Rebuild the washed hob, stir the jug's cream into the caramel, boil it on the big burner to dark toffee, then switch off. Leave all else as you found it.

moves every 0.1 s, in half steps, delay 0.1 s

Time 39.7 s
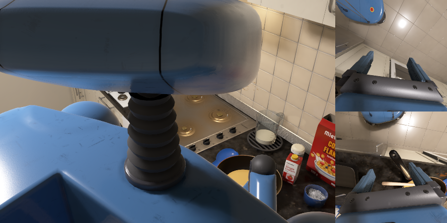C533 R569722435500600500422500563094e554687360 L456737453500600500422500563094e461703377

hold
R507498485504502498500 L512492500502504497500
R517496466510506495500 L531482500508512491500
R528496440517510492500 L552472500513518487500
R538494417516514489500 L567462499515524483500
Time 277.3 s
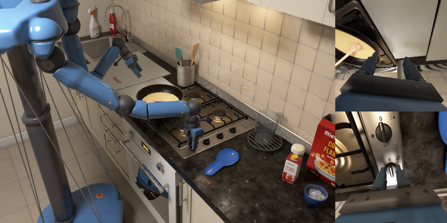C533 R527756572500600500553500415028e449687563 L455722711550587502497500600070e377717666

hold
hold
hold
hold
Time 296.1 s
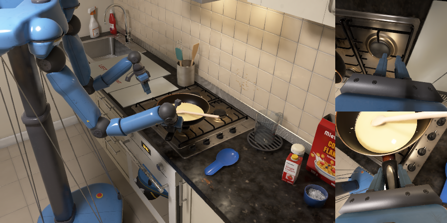C533 R506730575515581557597500474038e421708550 L467734673527596502456510589024e384716663

R496488502518498495500 L514546455496494521500
R498488503520498494500 L510542469498498518500
R496490502518500495500 L506532480499500513500
R497490501 L501516491
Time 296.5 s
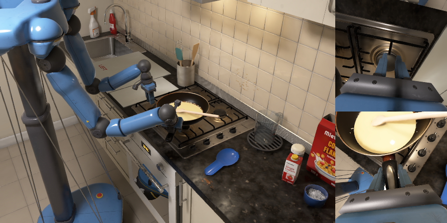C533 R506730576515579560597500475038e421708550 L472745660510600500447505585024e392715662

R496490502514500497500
R496488502
L497498501500500500500
hold
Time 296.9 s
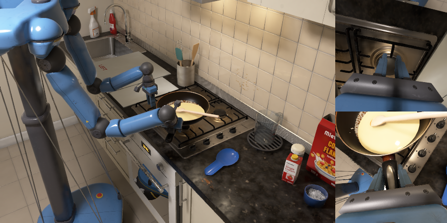C533 R506731576515578561597501475038e421708550 L473747659507600500447504585024e393715662

hold
R496490502514500497500
R496490502 L496498500
hold
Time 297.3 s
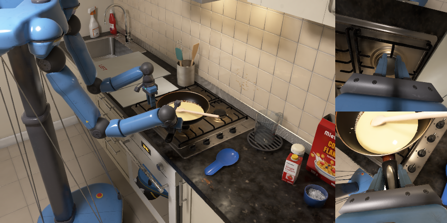C533 R506730575516578561597500475038e421708550 L473747659507600500447504585024e394715662

hold
L496498500
hold
hold
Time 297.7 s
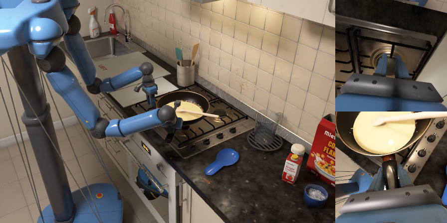C533 R506730575516578561597500474038e421708550 L473747659507600500447504585024e393715662

L497512501500500504500
L499526502499500509500
R499490502513500494500 L499530502500500507500
L497526501501500506500
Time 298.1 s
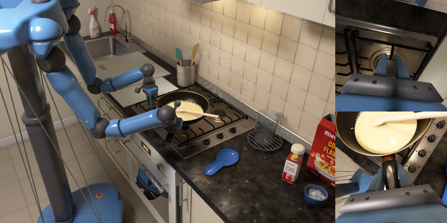C533 R506730575515578561597501475038e421708550 L473750659503600500447502585024e394714662

L497522501
L497518501
L499510502
L501500503
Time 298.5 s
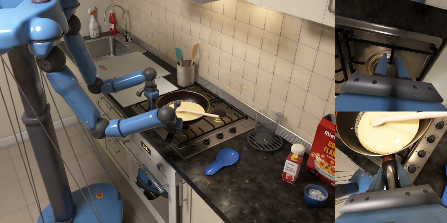C533 R506731575516578561597500475038e420708550 L473756659500600500447500585024e394714662

L502496504
L502498504
L502498504
L502498504
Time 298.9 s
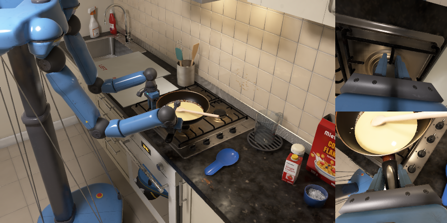C533 R506731576516578561597500475038e420708550 L474756660500600500447500585024e395714662

hold
hold
hold
L497486498
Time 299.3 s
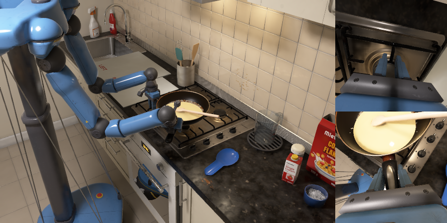C533 R506731576516578561597500475038e420708550 L474756660500600500447500585024e396714662

L497476501
L512478510
L531488522
L546494529499500502500
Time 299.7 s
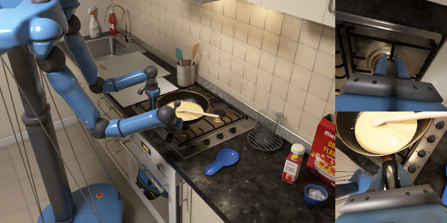C533 R506731575516578561597500475038e420708550 L476753661501600500447500585024e398714662

L549498531
R497490501 L542498527
L531498522
L514496511
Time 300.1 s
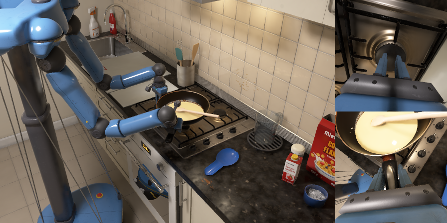C533 R506731576516578561597500475038e420708550 L486753667499600500447500585024e408710664

L501496503
hold
hold
L497506498
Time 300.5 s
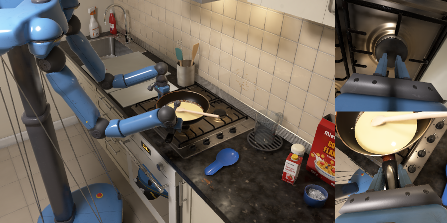C533 R506730575516578561597500475038e420708550 L488752669500600500447500585024e410709665

L493514496501500498500
L493514496
L496508500
L496504500
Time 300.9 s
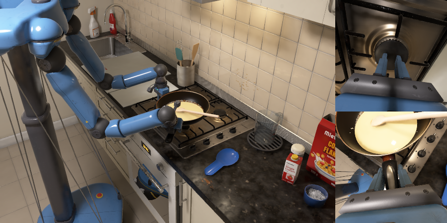C533 R506731575516578561597500474038e420708550 L488755668500600500447500585024e409710664

hold
hold
L494504499
hold
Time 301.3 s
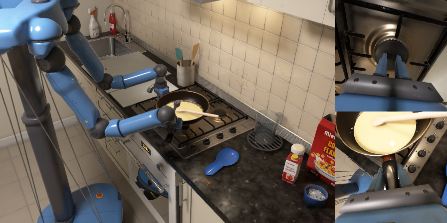C533 R506730575516578561597500475038e420708550 L488755668501600500447500585024e409710664

L492504497
hold
hold
hold
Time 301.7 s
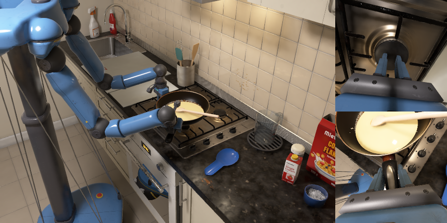C533 R506731575516578561597500475038e420708550 L487755668501600500447500585024e408710664

L496492500
L496478500501500498500
L500454500501500491500
L497434505501502484540
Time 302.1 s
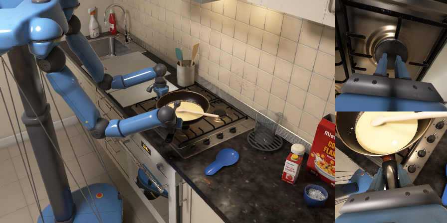C533 R506731575516578561597500475038e420708550 L487753668501600500447500585024e408710664

L480428528504508479540
L463432552506516475540
L449446570508522476540
R494488506 L440460580508524479533
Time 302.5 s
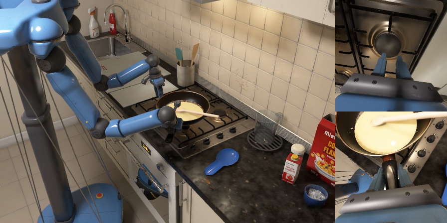C533 R506731575516578561597500474038e420708550 L484739673516599502453506588037e401712665

R488490519 L438466584510526480500
R480490532 L439466582510526480500
R470490545 L437464581510526480500
R465488556 L437464581510524480500
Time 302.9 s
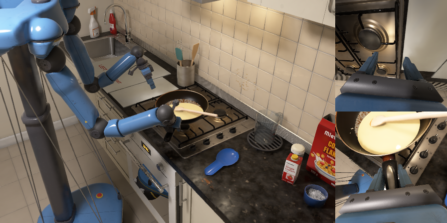C533 R504731579516578561597500474038e418709551 L471730691533594504472506596070e387716667

R462488561 L439466578509524482500
R461488563 L444470571508522484500
R461490563 L457476553507516488500
R462490561 L473484535505512492500
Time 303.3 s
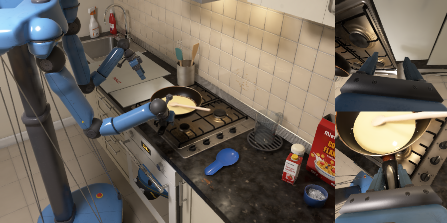C533 R496730591517578560597499474038e411712555 L458723708546589502490502600070e379717667

R463490559 L487492518
R462490561
R459490562
R459488562
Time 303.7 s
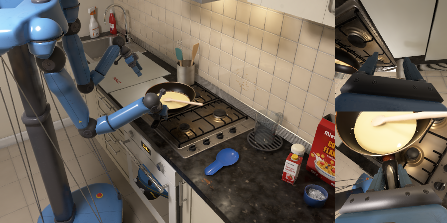C533 R488731605517578560596499474038e405714558 L455721713550587502496500600070e378717668

R462488561 L496498500501500498500
R462490561
R462492557
R466496550513496499500 L498498499
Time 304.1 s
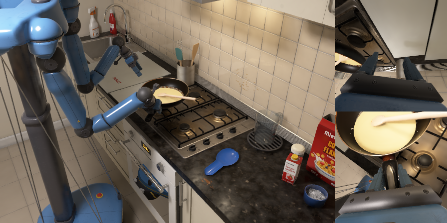C533 R480731619517578560596499474038e399715560 L455721713550587502496500600070e378717667

R479510529507498500500
R491526511503498499500
R497528501506500499500
R497522501
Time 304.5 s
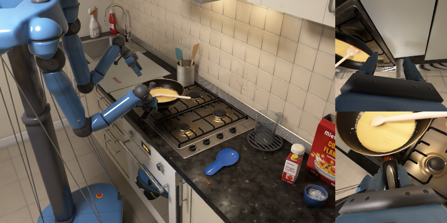C533 R475735626515581557597500475038e398715562 L455721713550587502496500600070e378717667

R498514499512500496500
R497512498
R497506501508500498500
R497504501506500499500
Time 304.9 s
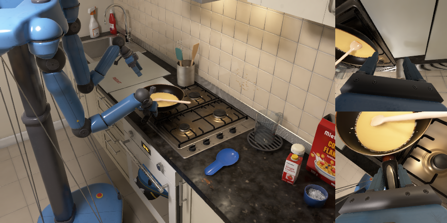C533 R475741625515582556597500475038e396715561 L455721713550587502496500600070e378717667

R498502499
hold
hold
R498496499
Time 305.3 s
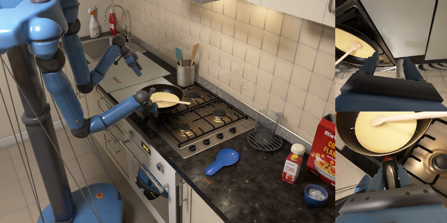C533 R475742626515581557597500474038e396716561 L455721713550587502496500600070e378717667

hold
hold
R499502502489500503518
hold
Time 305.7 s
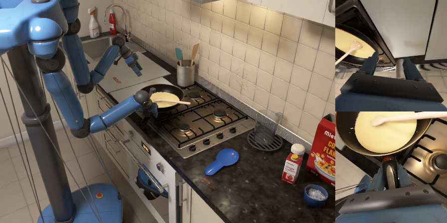C533 R475742626515581557597500475038e396716561 L455721713550587502496500600070e378717667

hold
hold
R498502499
hold
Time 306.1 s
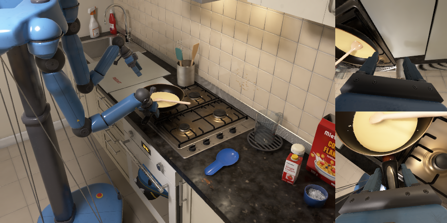C533 R475742626514583553597500475056e397715562 L455721713550586502496500600070e378717667

R498488492
R495468482
R491442469
R489422458
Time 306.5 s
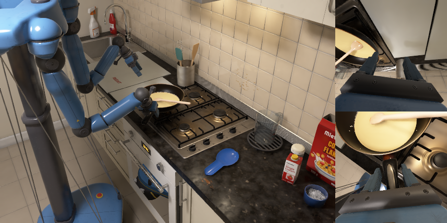C533 R475739624514583553597500474056e397715562 L455721713550587502496500600070e378717667

R504428448495506504472
R531454439489514510500
R557482436485522512500
R572506439482526514500
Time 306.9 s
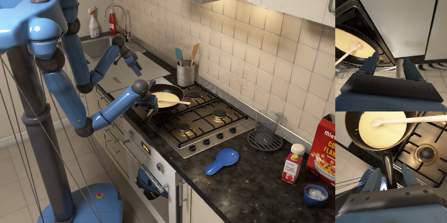C533 R476725613514586550595502469056e402714562 L454721713550586502496500600070e378717667

R575518441479528515500
R575520441477528514500
R574520443477528514500
R572520441479530515500
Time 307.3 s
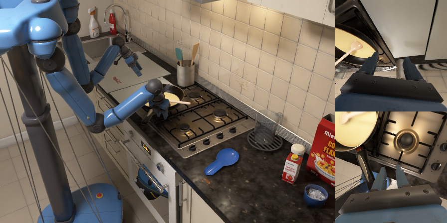C533 R493728599513593533586506450028e416710563 L455721713550587502496500600070e378717667

R572520441479530515500
R574520443478528512500
R574518443478528512500
R572518441479528515500
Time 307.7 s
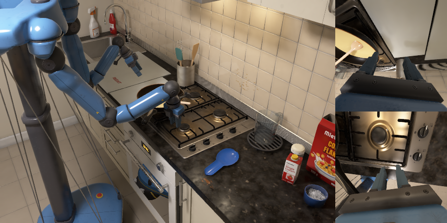C533 R509733587507599516573506431028e431702564 L455721713550586502496500600070e378717667

R569524447480528513500
R564534451481526512500
R547538463486518508500
R522540483
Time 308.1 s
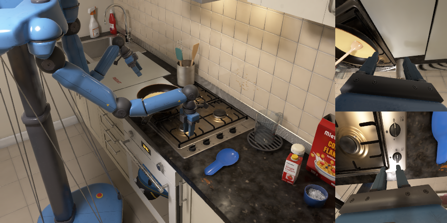C533 R524739575497600500556502417028e447689564 L455721713550586502496500600070e378717667

R505532496498502499500
hold
R499500502
hold
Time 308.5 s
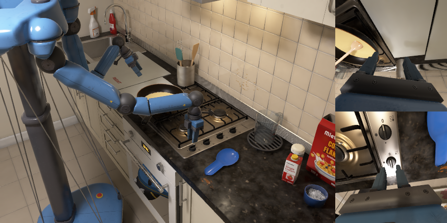C533 R527745572496600497553500415028e450685564 L455721713550587502496500600070e378717667

hold
R503516499502498497500
R503534499504498493500
R500538500504500493500
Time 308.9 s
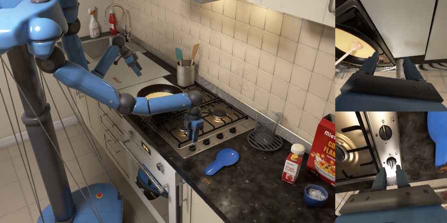C533 R527746572497600498554500416028e450686563 L455721713550587502496500600070e378717667

R500534500
R500528500
R500522500
R500514500
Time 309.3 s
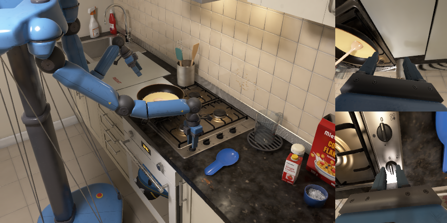C533 R527754572500600500554500416028e448687563 L455721713550586502496500600070e378717667

hold
hold
R500498500500500500472
hold
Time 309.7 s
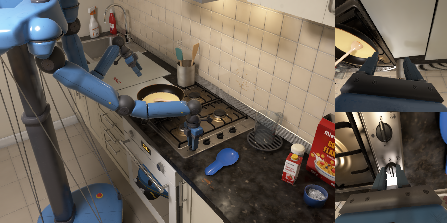C533 R527756572500600500554500416028e449687563 L455721713550587502496500600070e378717667

hold
hold
hold
hold
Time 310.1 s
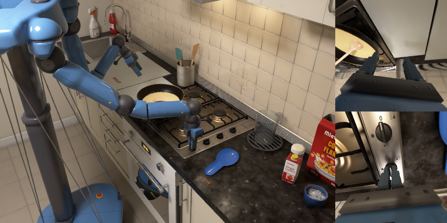C533 R527756572500600500554500416009e449687563 L455721713550587502496500600070e378717667

hold
hold
R499498502501488498500
R499498502501474498500
